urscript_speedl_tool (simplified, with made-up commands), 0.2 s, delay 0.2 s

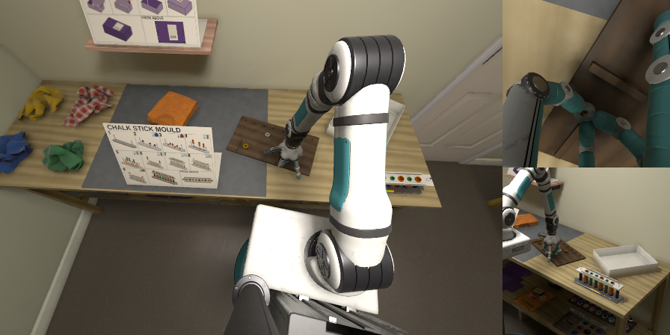R 169 863 455, 0 100 0, 67 0 74, 17, tips 0 -17 133, 100 -32 140, 9 12 132, -10 15 133, -96 -31 143. Base. Head 12 64. Camera 894, 0 90 44, 100 0 0

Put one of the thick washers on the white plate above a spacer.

speedl(in_tool([-0.189, 0.081, -0.079, 0.00, 0.00, 0.00]), a=5)
rq_move(251)
set_thumb([0.000, 0.000, 0.000])
set_index([-0.017, 0.003, 0.006])
set_middle([0.000, 0.000, 0.000])
set_ring([0.000, 0.000, 0.000])
set_little([0.000, 0.000, 0.000])
set_base([0.000, 0.000, 0.00])
set_head([0.00, 0.00])
